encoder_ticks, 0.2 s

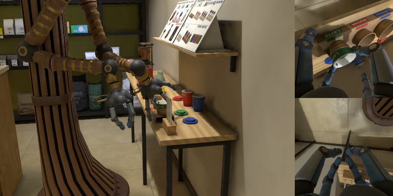R joints 8 -42 13 126 2 -70 -61, 257 -400 69, 20 -19 -96, 71 71 1, 25, tips 0 -22 179, 23 0 179, 0 23 179, -23 0 179. L joints -44 16 -25 76 -30 -95 6, 488 -182 96, 53 30 -80, -50 87 0, 71, tips 0 45 177, 116 0 177, -1 -45 178, -115 0 177. Torso joints 600. Base. Camera 149 -1730 578, 16 95 -27, 99 -17 -2
2136,1572,2193,3483,2065,1247,1349,25,0,-22,179,23,0,179,0,23,179,-23,0,179,1547,2232,1761,2911,1704,962,2122,71,0,45,177,116,0,177,-1,-45,178,-115,0,177,600,0,0,2048

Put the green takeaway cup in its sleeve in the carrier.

2135,1572,2193,3483,2065,1247,1349,26,0,-22,179,24,0,179,0,24,179,-23,0,179,1547,2232,1761,2910,1704,963,2122,72,0,46,179,116,0,177,-1,-46,179,-115,0,177,600,0,0,2048
